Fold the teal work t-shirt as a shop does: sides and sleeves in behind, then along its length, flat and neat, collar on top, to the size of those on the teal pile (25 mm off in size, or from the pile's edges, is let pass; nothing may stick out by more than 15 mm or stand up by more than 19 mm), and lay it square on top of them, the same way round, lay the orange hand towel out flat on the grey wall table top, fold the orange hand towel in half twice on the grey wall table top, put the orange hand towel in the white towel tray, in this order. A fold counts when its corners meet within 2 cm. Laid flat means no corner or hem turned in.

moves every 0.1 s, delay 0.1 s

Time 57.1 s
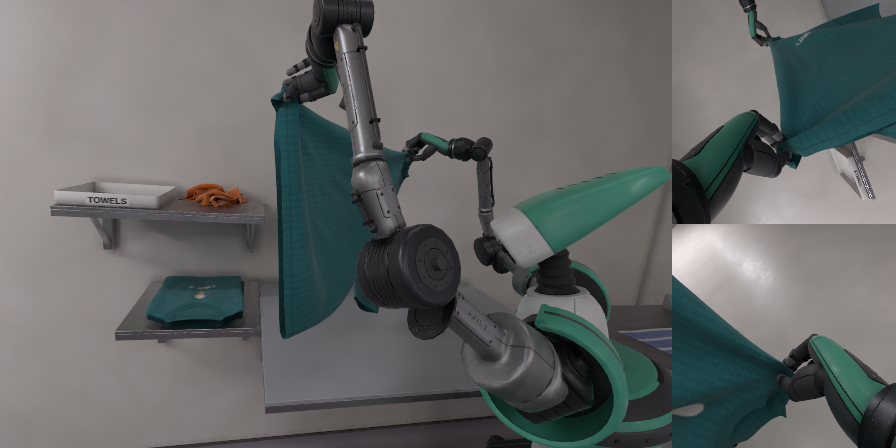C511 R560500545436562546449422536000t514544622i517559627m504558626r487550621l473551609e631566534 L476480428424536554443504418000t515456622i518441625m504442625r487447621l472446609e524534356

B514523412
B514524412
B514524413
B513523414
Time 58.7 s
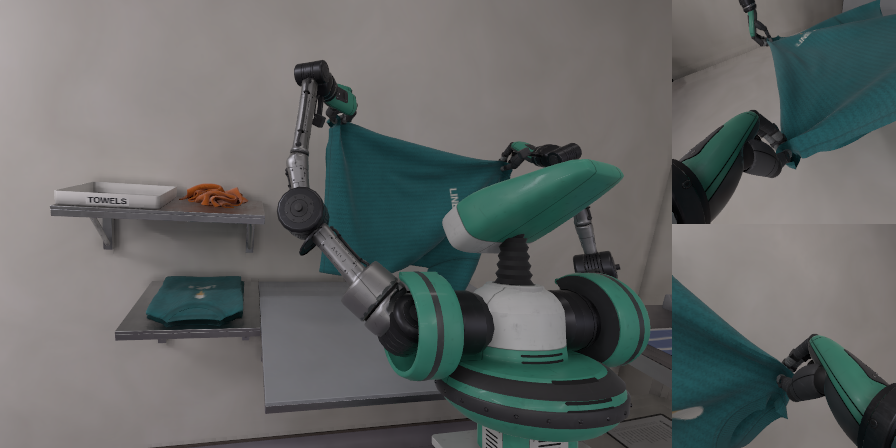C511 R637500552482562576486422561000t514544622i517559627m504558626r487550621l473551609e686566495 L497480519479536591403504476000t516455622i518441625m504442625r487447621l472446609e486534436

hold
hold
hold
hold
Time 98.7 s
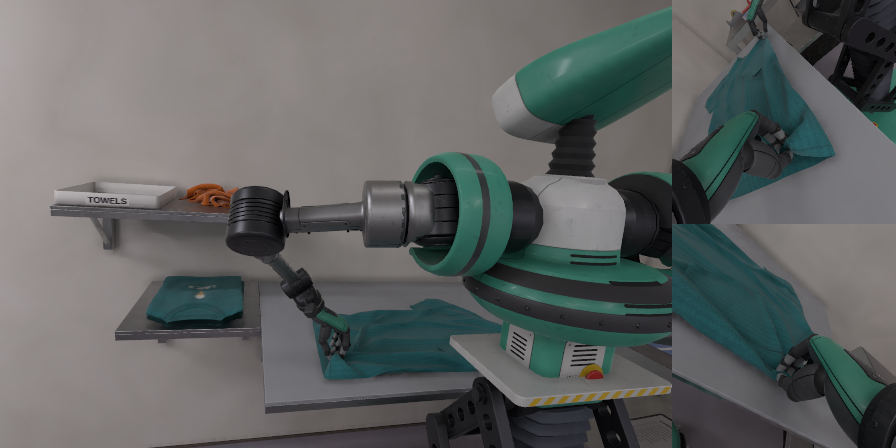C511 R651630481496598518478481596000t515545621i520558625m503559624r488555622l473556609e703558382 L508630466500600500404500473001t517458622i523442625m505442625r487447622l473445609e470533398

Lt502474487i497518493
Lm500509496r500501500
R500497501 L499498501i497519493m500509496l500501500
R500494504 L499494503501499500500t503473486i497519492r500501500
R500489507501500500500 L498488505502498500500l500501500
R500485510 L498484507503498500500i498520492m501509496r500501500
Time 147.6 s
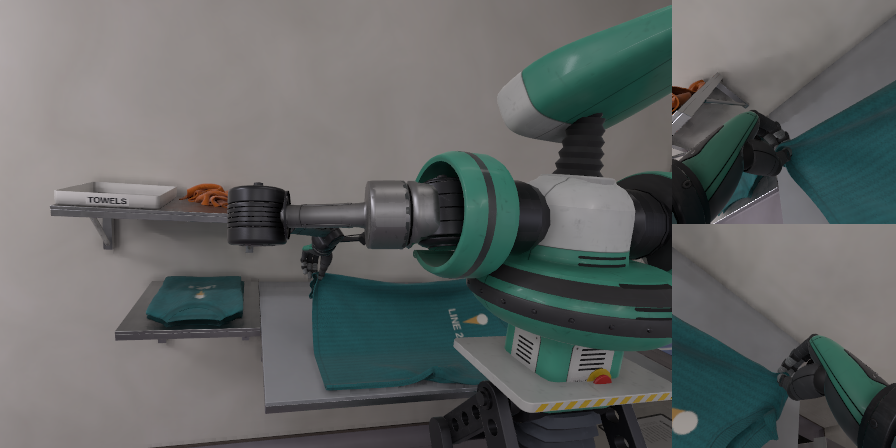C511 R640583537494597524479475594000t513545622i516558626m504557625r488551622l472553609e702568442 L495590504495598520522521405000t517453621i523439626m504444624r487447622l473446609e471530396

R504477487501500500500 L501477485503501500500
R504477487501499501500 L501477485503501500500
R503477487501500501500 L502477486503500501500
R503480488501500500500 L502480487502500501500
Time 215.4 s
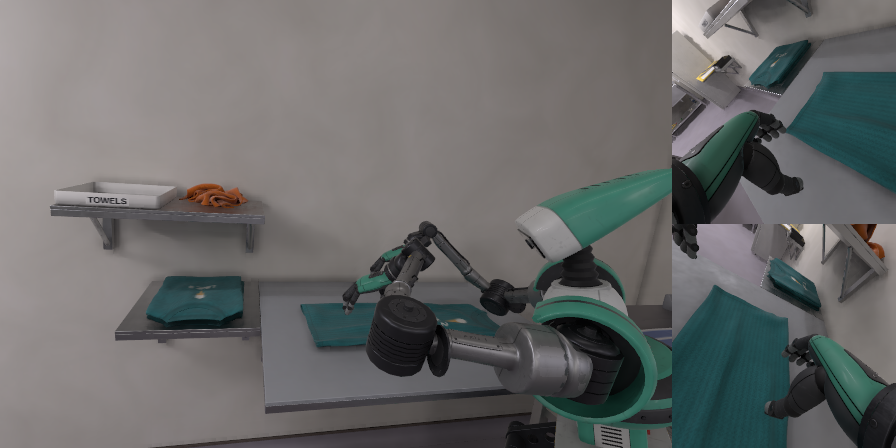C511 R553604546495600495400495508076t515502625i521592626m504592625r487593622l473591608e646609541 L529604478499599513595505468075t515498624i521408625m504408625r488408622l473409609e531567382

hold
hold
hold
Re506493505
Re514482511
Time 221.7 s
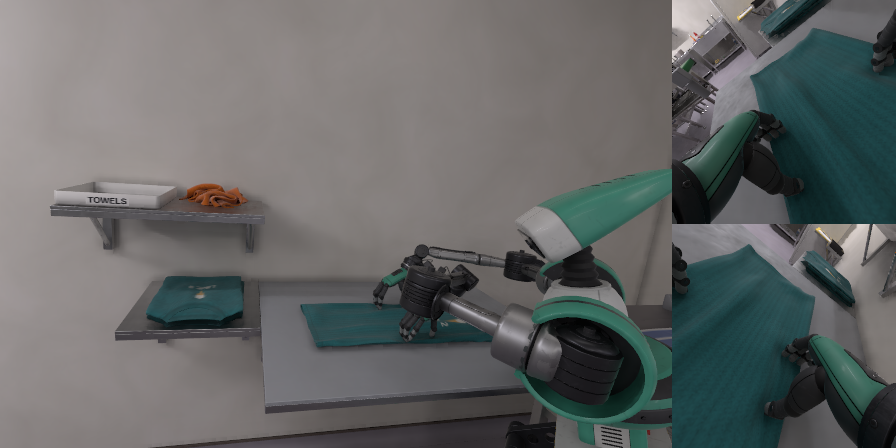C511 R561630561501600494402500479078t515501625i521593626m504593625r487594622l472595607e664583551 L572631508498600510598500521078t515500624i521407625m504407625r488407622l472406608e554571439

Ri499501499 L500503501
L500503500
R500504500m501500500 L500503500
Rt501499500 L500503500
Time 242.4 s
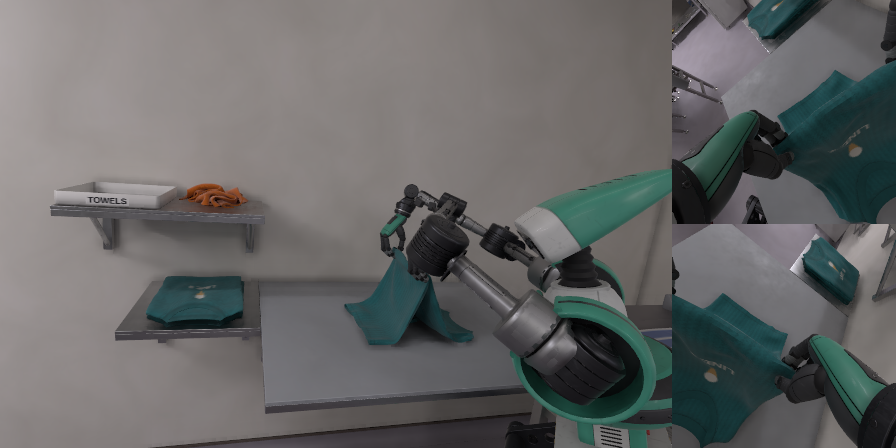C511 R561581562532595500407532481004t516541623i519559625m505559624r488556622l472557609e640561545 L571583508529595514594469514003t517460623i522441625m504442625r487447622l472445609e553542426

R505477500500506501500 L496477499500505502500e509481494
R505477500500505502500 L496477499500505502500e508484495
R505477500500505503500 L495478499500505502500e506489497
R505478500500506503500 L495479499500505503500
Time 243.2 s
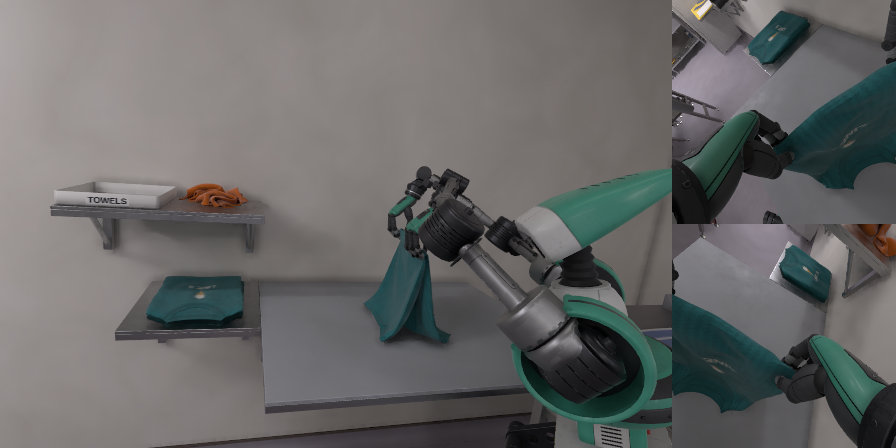C511 R565564561525597495403525496004t516541622i519559625m505559624r488556622l472557609e643555545 L567566507524597510597475500003t518460623i522441625m504442625r487447622l472445609e558534423

R506482499500507504500 L494482499500506504500
R507482499500507504500 L494483499501506504500
R506483498501507505500 L494483499501506505500
R506483497501507506500 L493483499501506506500
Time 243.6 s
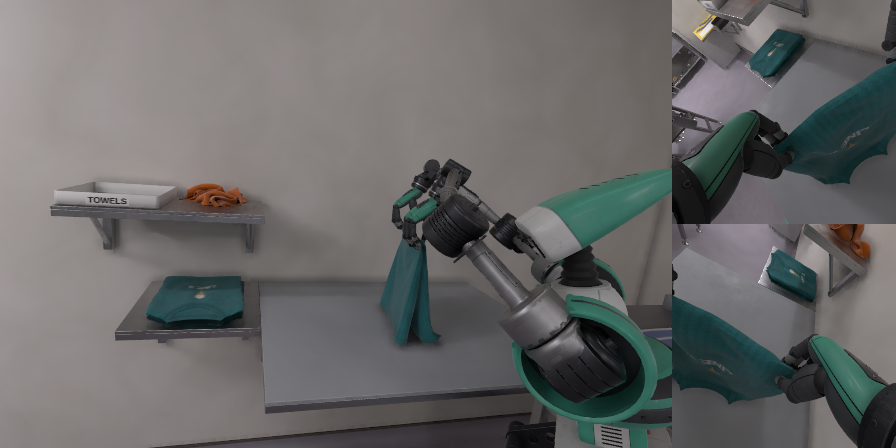C511 R567557561519598493402519505004t516541622i519559625m505559624r488556622l472557609e647552545 L564559507520598508598481492003t518459623i522441625m504442625r487447622l472445609e559531422

R506484497501508507500 L492484499501506507500
R507485497501508507500 L492485499501507507500
R507485496501508507500 L492485499502507508500
R506485495501508508500m500492497 L492485498502507508500
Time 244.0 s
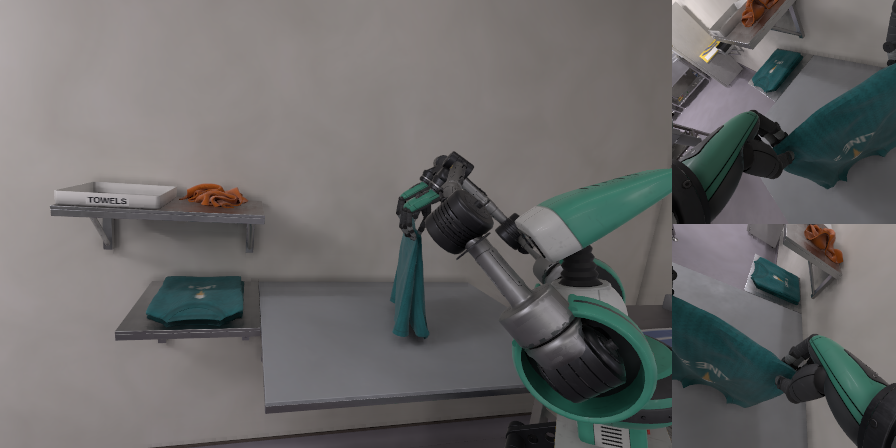C511 R569551560508599493402510516004t515541622i519559625m505559624r488556622l472557609e652552546 L561553507511599507598490483003t518459623i522440625m504442625r487447622l472445609e560529420

R505485495502508508500 L492486498502506508500
R505486495502507507500 L492487498502506507500
R505487495502507507500m500492497 L493487498502506507500
R503487494502507507500 L492486498503506507500e500493489
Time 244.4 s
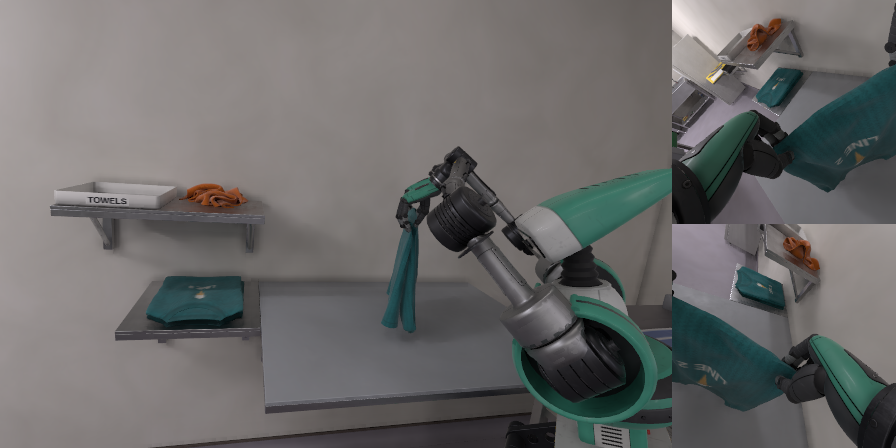C511 R571546558497600495404499526004t515541622i519560625m504559624r488556622l472557609e658553547 L557548506501600509597501474003t518459623i522440626m504442625r487447622l472445609e560527417

R503487493502507507500 L492487497503506507500
R502487492503506507500 L491487495503505507500
R500487490503506507500r500498499 L490487494503505507500i498519492
R498487489503506506500 L490487494503505507500r500501500
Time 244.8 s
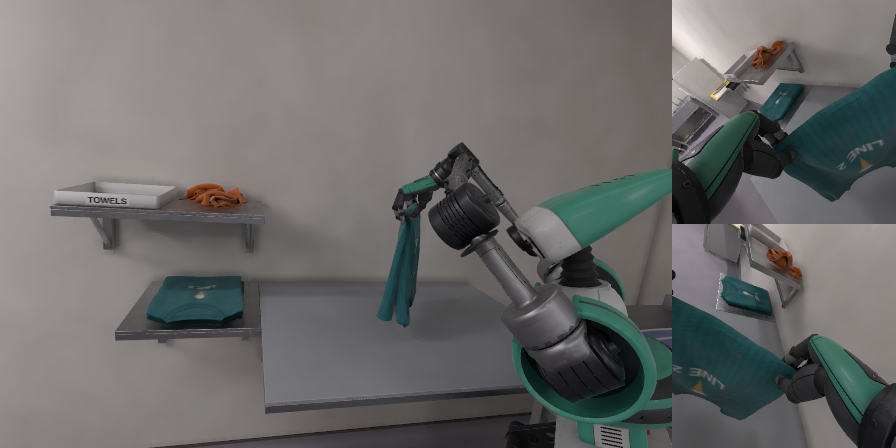C511 R572541556487599499407488535004t515541622i519560625m504559624r488556622l472557609e662553547 L553543505492599513594512467002t518459623i522440626m504442625r487447622l472445609e559525413

R497487488502506506500 L488487492503504506500e492501488
R496487487503505506500e504495498 L487487491503504506500t501473486e490502487
R495488486503505506500 L486488490503504506500
R494489485503505506500 L487489490503504506500
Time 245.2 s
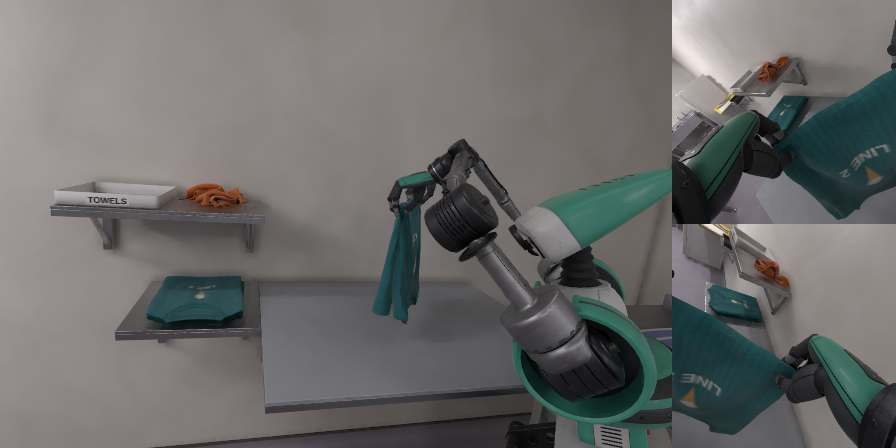C511 R570536551478597504412478541004t515541622i519560625m504559624r488556622l472557609e664552547 L548538502484597517590522462002t519458623i522440626m504442625r487448622l472445609e556525407

R494491485503505506500 L487490489503504506500m500510496
R493491485503504506500 L486491489503503506500
R491492485503504505500 L485492488503503505500
R491493485503503505500 L486493488503503505500
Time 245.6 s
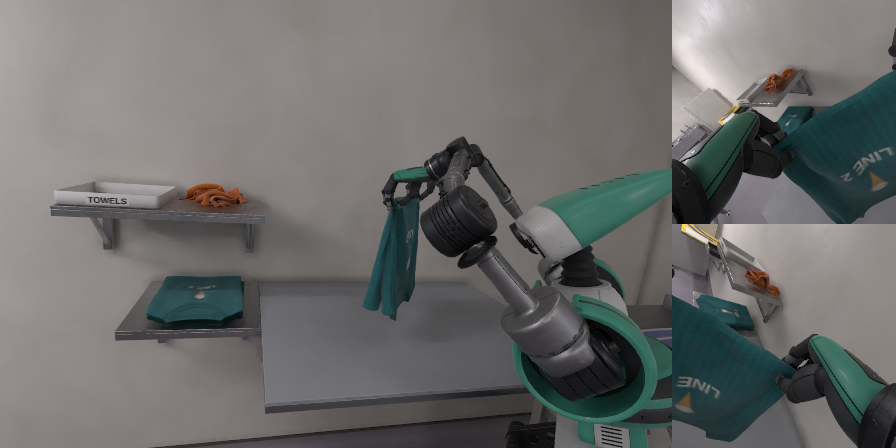C511 R567532545470595509417469546004t515541622i519560625m504560624r488556622l472557609e664550546 L542534498477595522586530458002t519458622i522440626m504442625r487448622l472445609e553526401

R490494485503503505500 L485493487503502505500t501473486i498520492l500501500
R490494484502503505500 L485494487502502504500
R489494483502503504500 L484494486502502504500
R488495483503503504500e492491496 L483494485503502504500e494504479
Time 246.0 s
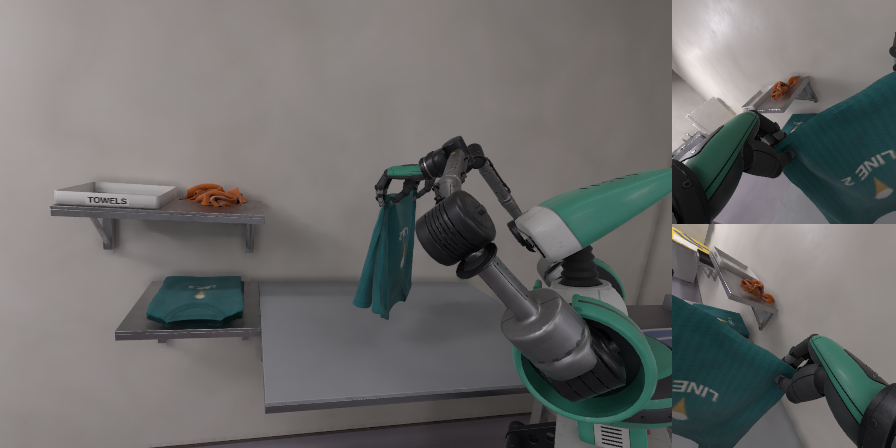C511 R563530539464592514421462548004t515541622i519560625m504560625r488556622l472557609e661549546 L536531493472592526582537457002t519458622i521440626m503443625r487448622l472446609e549528393

R486495482503503504500 L483494484503502504500
R486495482503503504500 L482495484503502504500
R485496481502502504500 L482496484502501504500
R485497482502502503500 L482497484502501503500
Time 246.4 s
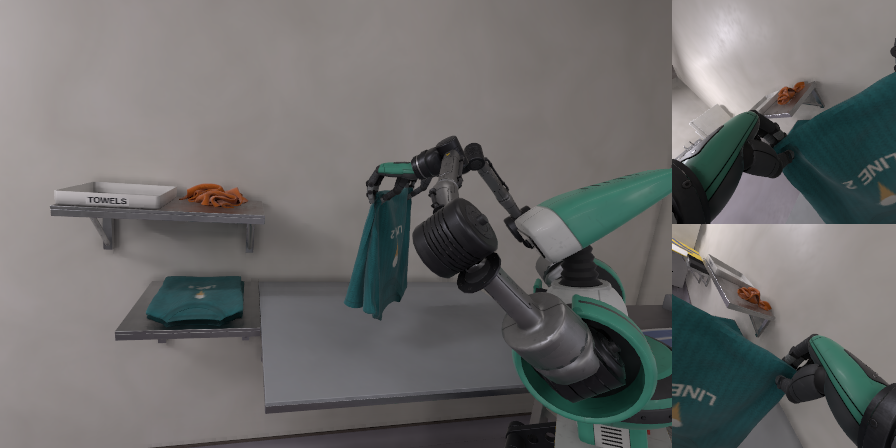C511 R557528532460590519425456550003t515542622i519560625m504560625r488556622l472557609e657545544 L529529486468590531578543456002t519458622i521440626m503442625r487448622l472446609e547530385

R486498485502502503500 L485497486502501502500
R489498487 L488498488501501502500
R493499491501500502500 L491498491501500502500
R496499495 L495499495
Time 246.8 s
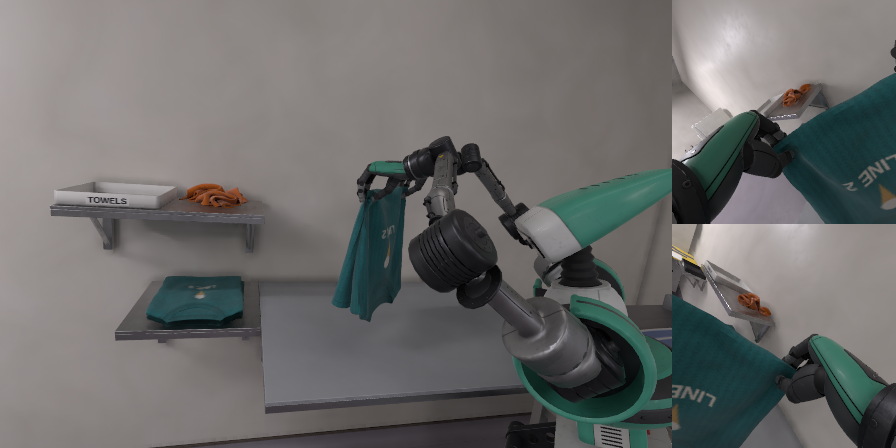C511 R552527526458588521428453550003t515542622i519560625m504560625r488556622l472557609e652543542 L523529481465588533576547456002t519458622i521440626m503442625r487448622l472446609e545533378

L498499498
hold
hold
hold
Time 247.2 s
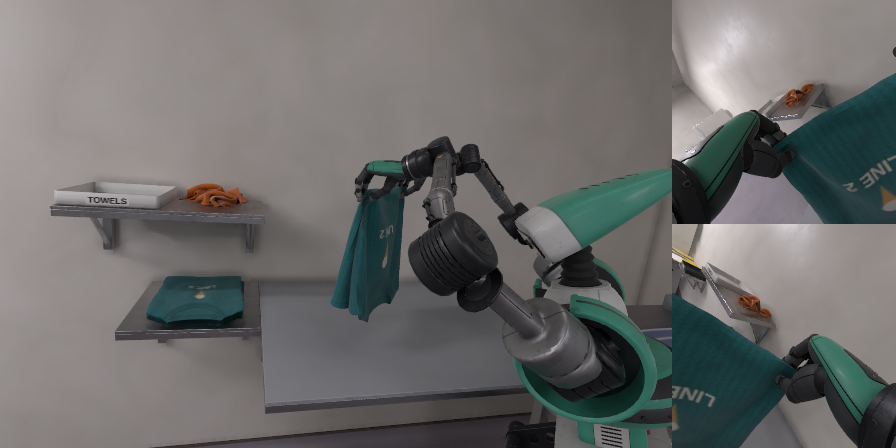C511 R551527525457588522428452550003t515542622i519560625m504560625r488556622l472557609e651543542 L522528480464587533576548456002t519458622i521440626m503442625r487448622l472446609e544534377

hold
hold
hold
L501499499
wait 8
B501504499
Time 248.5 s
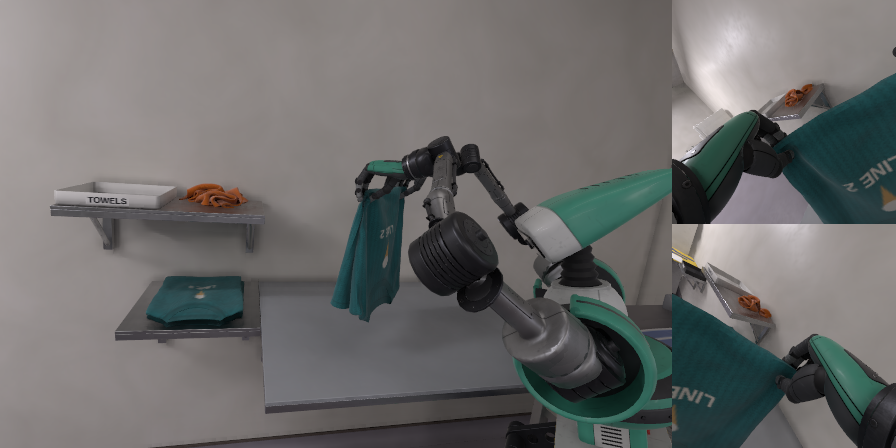C511 R551527525457588522428452550003t515542622i519560625m504560625r488556622l472557609e651543542 L522528480464587533576548456002t519458622i521440626m503442625r487448622l472446609e544534377

B502509496
B504516492
B505521490
L499500498 B507526487
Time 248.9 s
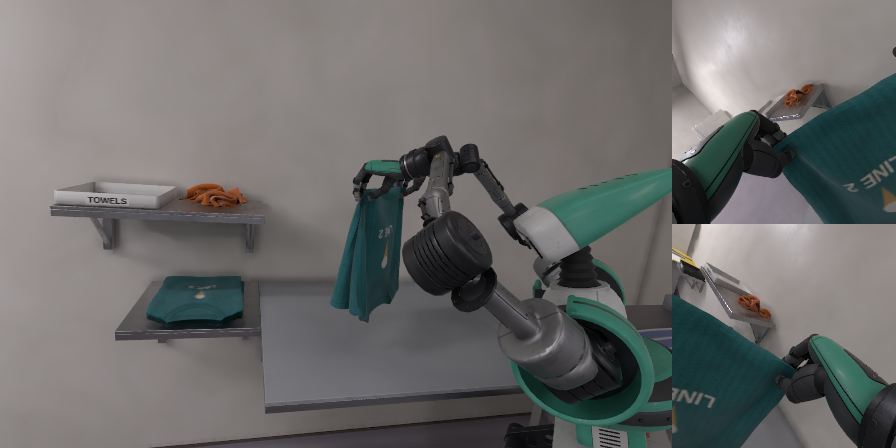C511 R550527524457587522429452551003t515542622i519560625m504560625r488556622l472557609e650543539 L520528479465587533576548455002t519458622i521440626m503442625r487448622l472446609e541534376

B508531484
B510536481
B511541479
B513546477
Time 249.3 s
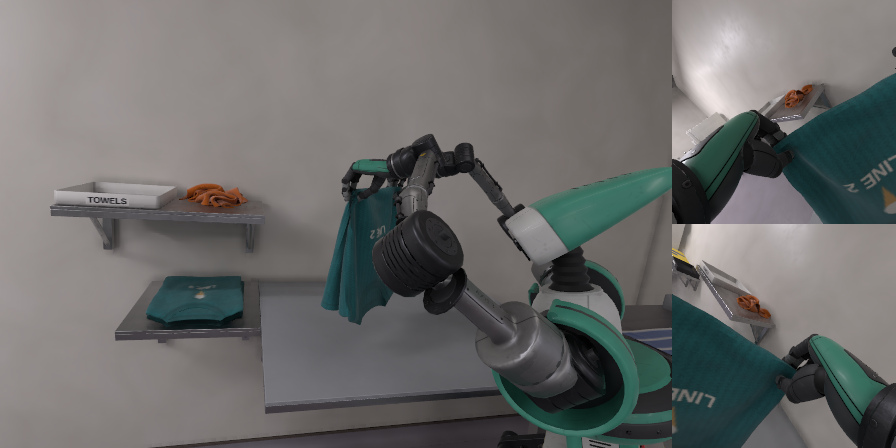C511 R545527520458587524431452554003t515542622i519560625m504560625r488556622l472557609e645543531 L513528476466587535573548452002t519458622i521440626m503442625r487448622l472446609e530534372

B514551475
B515554473
B516558471
B517562469
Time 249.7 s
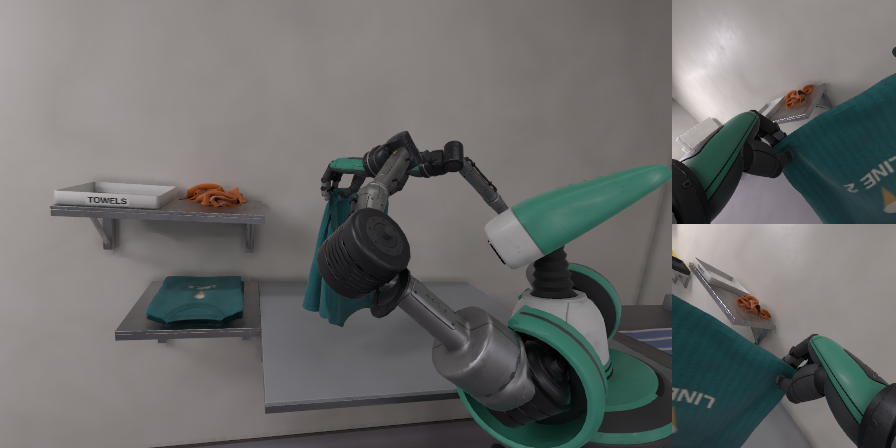C511 R536527513460587527435452559003t515542622i519560625m504560625r488556622l472557609e637543517 L500528471469587537570548446001t519457622i521440626m503442625r487448622l472446609e512534367

B518565467
B519567466
B520570465
R499500500 B520573464
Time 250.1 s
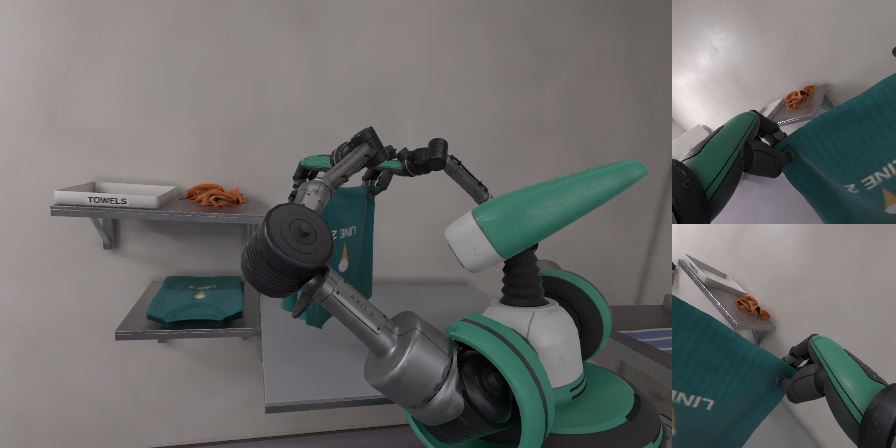C511 R524527505462587531441452565004t515542622i519560625m504560625r488556622l472557609e626543501 L485528467473587540565548440001t519457622i521440626m503443625r487448622l472446609e487534362

B521575462
B521576462
B522576461
B522577461
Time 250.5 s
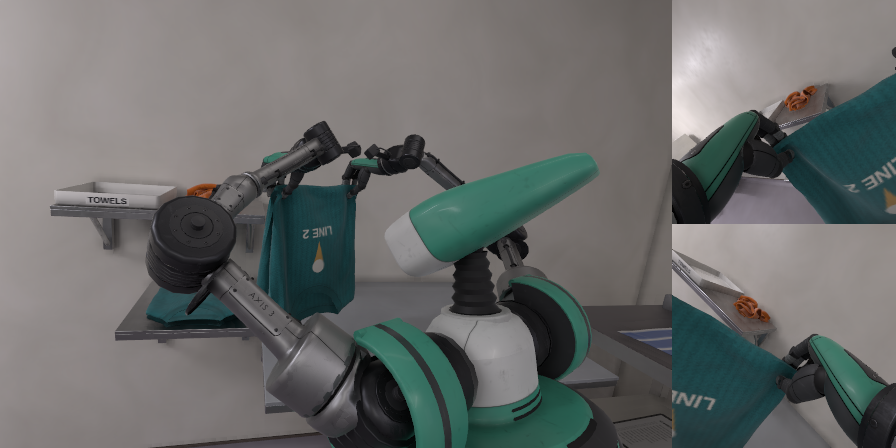C511 R509527497466587534448452571004t514542622i519560625m504560625r488556622l472557609e611543483 L467528464477587543558548434001t519457622i521440626m503443625r487448622l472446609e458534360

B522577461
B522577461
B522577462
B522576462
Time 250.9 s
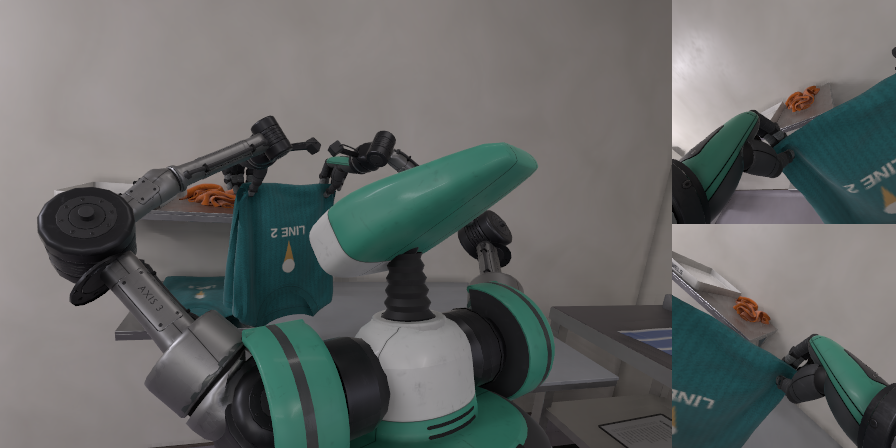C511 R494527492470587538456452576004t514542622i519560625m504560625r488556622l472557609e593543466 L448528463482587545550548428001t519457622i521440626m503443625r487448622l472446609e428534360

B521574463
B520572463
B519570465
B519568466
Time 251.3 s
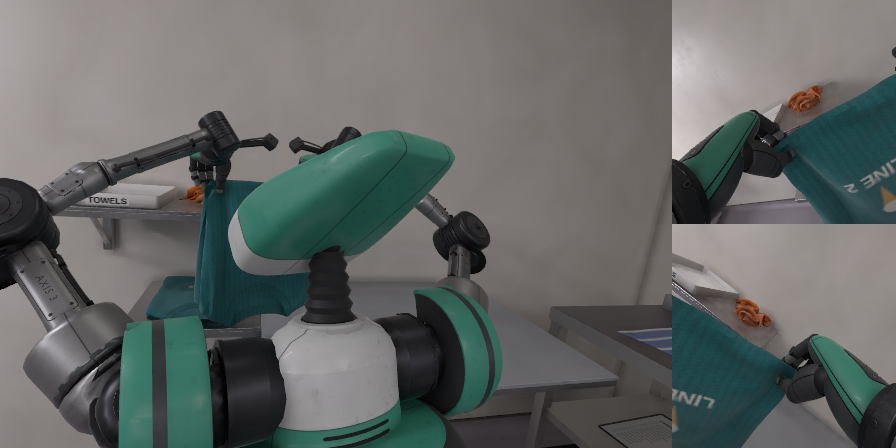C511 R478527488474588541464452580004t514542622i519560625m504560625r488556622l472557609e574543452 L430529464487588547542547423001t520457622i521440626m503443625r487448622l472446609e399534364

Lt500473486 B519565467
B517561469
Lr500501500 B516557471
B515554473
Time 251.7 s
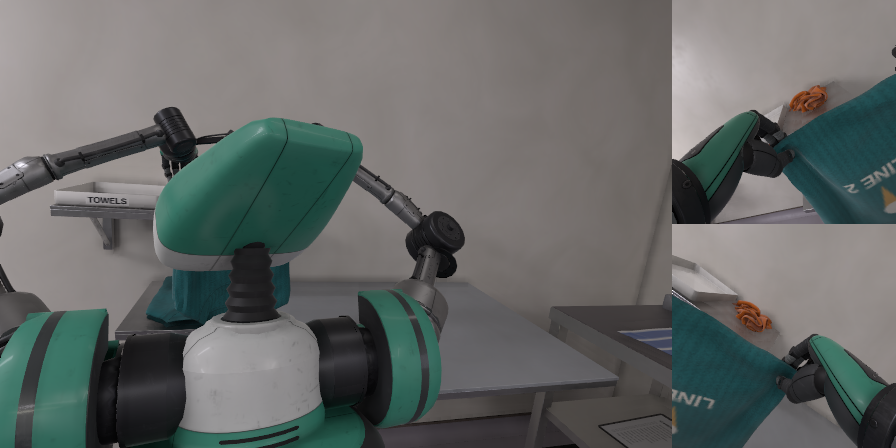C511 R464527486478588543472452583004t514542622i519560625m504560625r488556622l472557609e557543441 L414529467491588548535547419001t520457622i521440626m503443625r487448622l472446609e374534370

B514550475
B512546477
B511541480
B509536482
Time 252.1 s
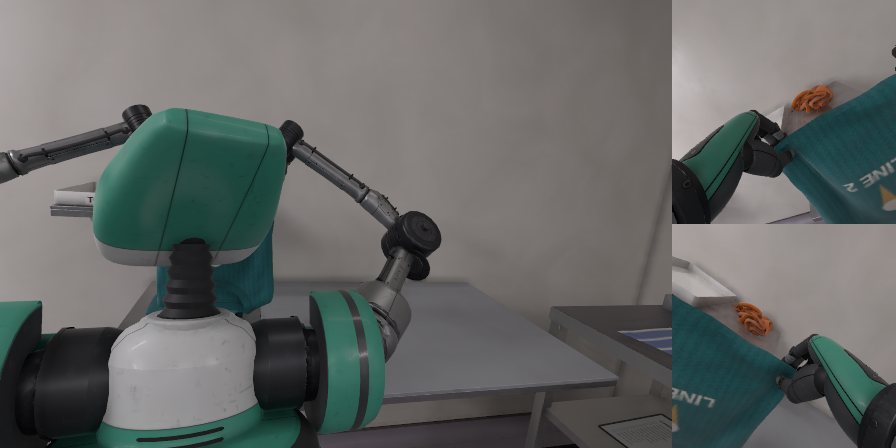C511 R454527485481588545478452585004t514542622i519560625m504560625r488556622l472557609e542543433 L402529469494587548530547417001t520457622i521440626m503443625r487449622l472446609e355534376

B508530485
B506525487
B505520490
Lm501510496 B504515492
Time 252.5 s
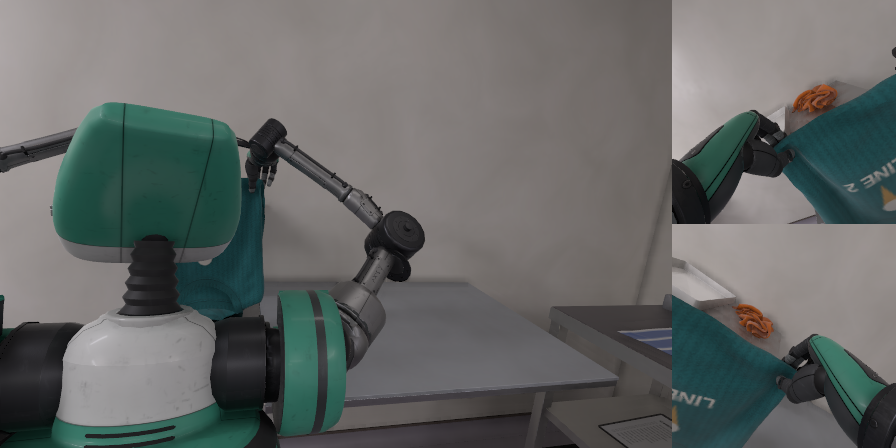C511 R448527485483588545481452586004t514542622i519560625m504560625r488556622l472557609e533543429 L396529472496587548526547416001t520457622i521439626m503443625r487449622l472446609e343534380

B503509495
hold
Li499521492
hold
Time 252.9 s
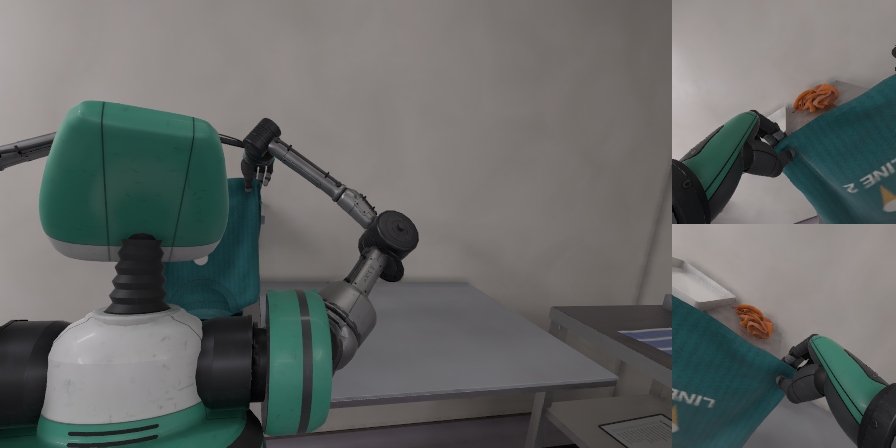C511 R446527485484588545482452586004t514542622i519560625m504560625r488556622l472557609e530543428 L394529472497588548525547416001t520457622i521439626m504444625r487449622l472446609e339534382

Ll501501500
hold
hold
hold
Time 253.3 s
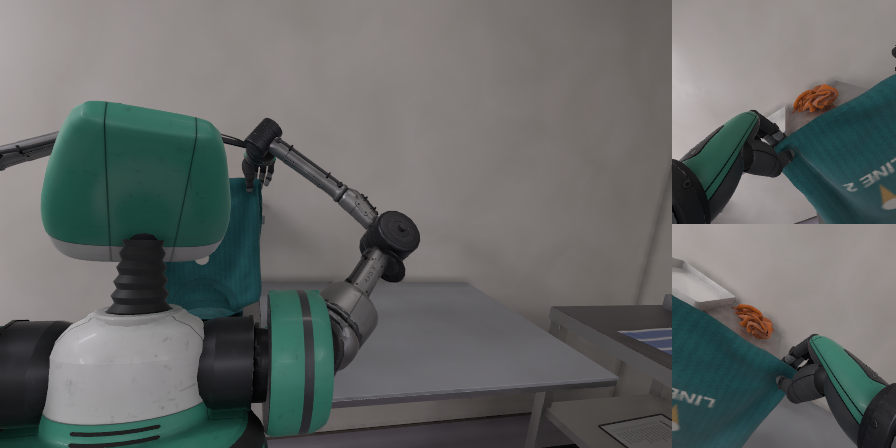C511 R447527485483588545482452586004t514542622i519560625m504560625r488556622l472557609e530543428 L394528472497587548525548416000t520457623i519440626m504444625r487449622l473447609e339534382

hold
hold
hold
hold
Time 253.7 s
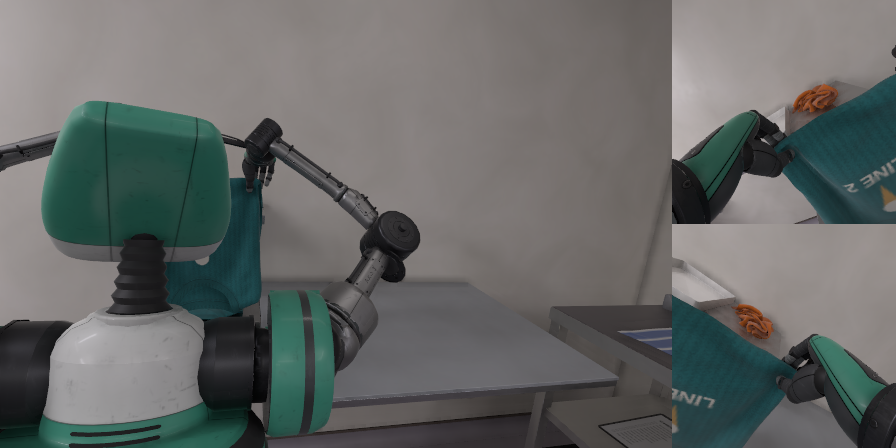C511 R447527485483587545482452586004t514542622i519560625m504560625r488556622l472557609e530543428 L394528472497587548525548416000t520457623i519440626m504444625r487449622l473447609e339534382

Lt500473486
hold
hold
Li500522491r500501500
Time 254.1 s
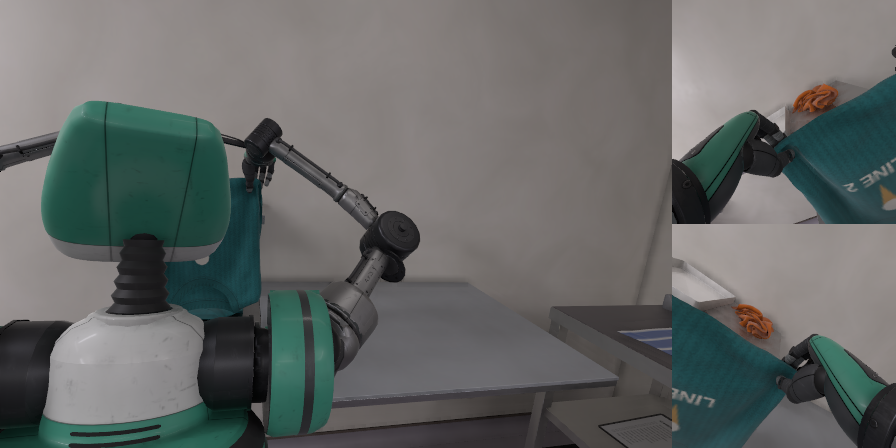C511 R447527485483588545482452586004t514542622i519560625m504560625r488556622l472557609e530543428 L394528472497587548525548416000t520457623i519440626m504444625r487449622l473447609e339534382

hold
hold
Lt500473486
hold
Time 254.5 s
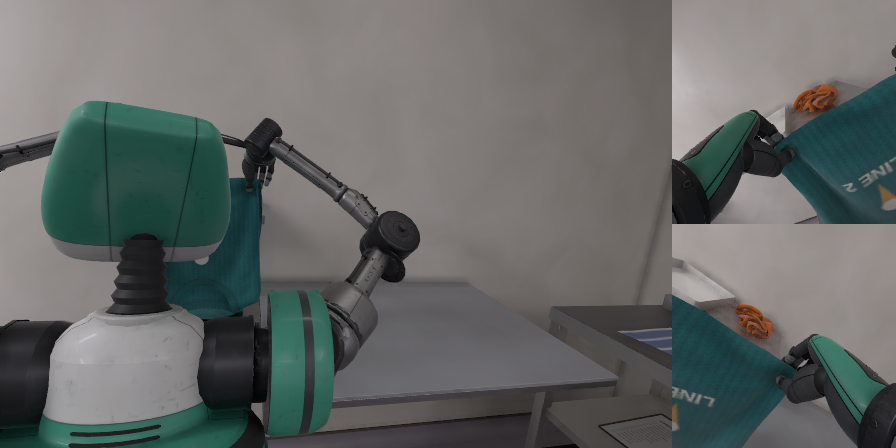C511 R447527485483588545482452586004t514542622i519560625m504560625r488556622l472557609e530543428 L394528472497587548525548416000t519457623i516440626m504445625r487450622l473447609e339534382

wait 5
R500502499 L500502499
R500504499501500501500 L499505499501500500500
R499509498502500501500 L499510498503499501500
R498514498503500501500 L498514498504499501500
R498520497504501501500 L497519497504500501500
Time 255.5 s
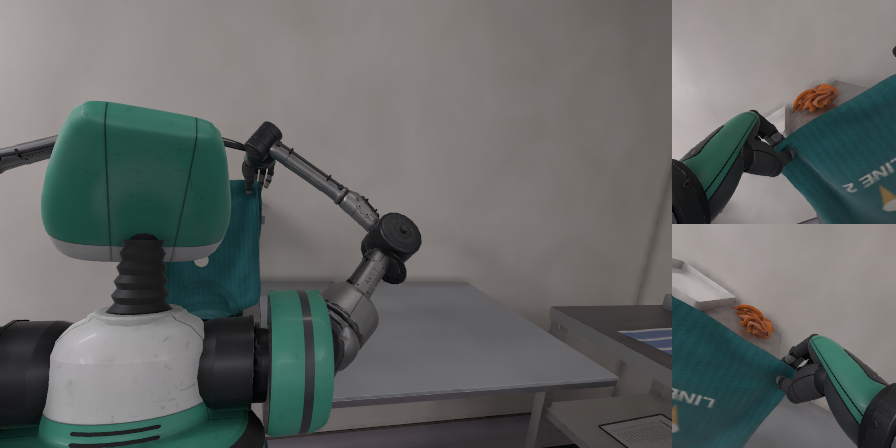C511 R446529485483587547482451585004t514542622i519560625m504560625r488556622l472557609e531544428 L394531472496587550525549417000t519457623i516440626m504445625r487450622l473447609e338535382

R497524497505501501500 L497523497505500501500
R497526497506501501500t505527487 L496527497506499501500
R497528497506500501500 L496527497506499501500e488511493
R497528496506500501500 L496528497505500501500
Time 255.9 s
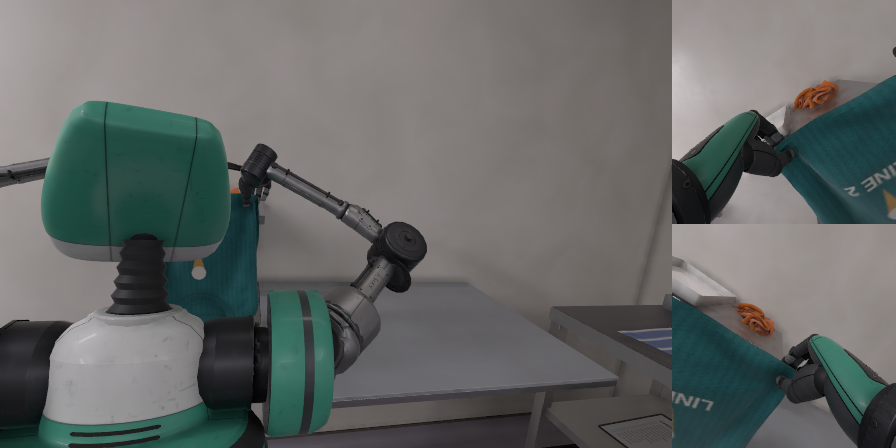C511 R445538484482583553484445582003t514542622i519560625m504560625r488556622l472557609e535549428 L393540471494583556525555421000t519457623i516440626m504445625r487450622l473447609e334540380

R497528496505501501500 L497527496505500501500
R497528496505501502500i501481492e507509498 L496528496506499501500
R497527496506501502500 L496528497506499501500
R497527496506500501500 L496527497506500501500
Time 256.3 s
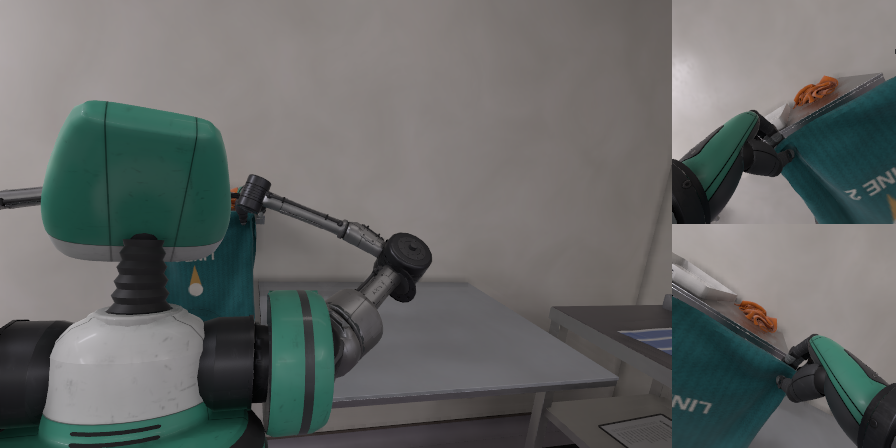C511 R444549483481578559486438577003t514542622i520560625m504560625r487557622l472557609e538554428 L391551470493578562524562425000t519457623i516440626m504444625r487450622l473447609e329545378

R497528496505500501500m500490496 L497527497505500501500
R497528497505501501500i497481493r500497499 L497527497505500501500e494511497
R497526497506501501500l500499500 L497526497505499502500e494510498
R497522497505500501500t504527486 L497522497505499501500e495510499
